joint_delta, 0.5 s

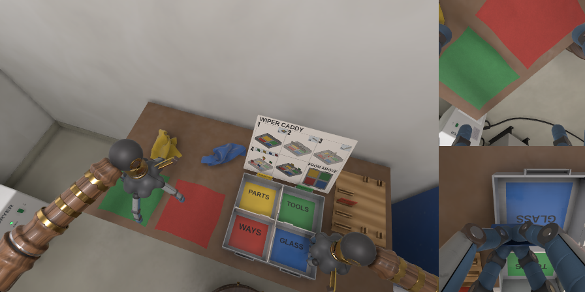R joints 48 59 -113 119 52 -87 32, 483 -96 148, 0 0 -100, 70 72 0, 2, tips 0 -10 178, 11 -1 177, 0 11 178, -11 1 178. L joints 95 69 -97 117 68 -94 114, 486 537 278, 0 0 -100, 2 -100 0, 195, tips 0 110 179, 110 0 179, 0 -110 179, -110 0 179. Torso joints 590. Base. Camera 315 229 1090, 45 15 -88, 32 -95 0

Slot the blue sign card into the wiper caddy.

R449457471549452460601498t500528479i464500471m501461468r539496467 B500500500
